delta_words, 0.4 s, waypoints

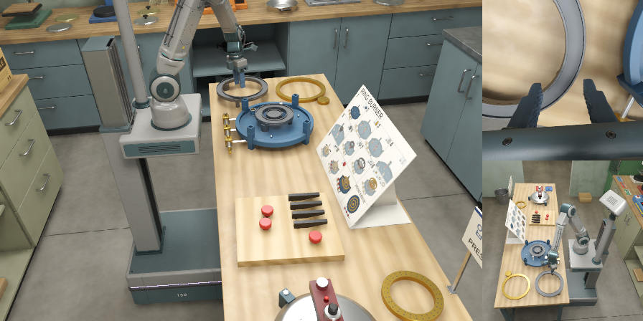R -46 808 1638, 7 100 -6, 46 -9 -88, 47. Base. Camera 922, -3 60 80, 100 5 0

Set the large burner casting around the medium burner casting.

R left 67 down 35 away 149 tipnear 4 ccw 19 B500500500
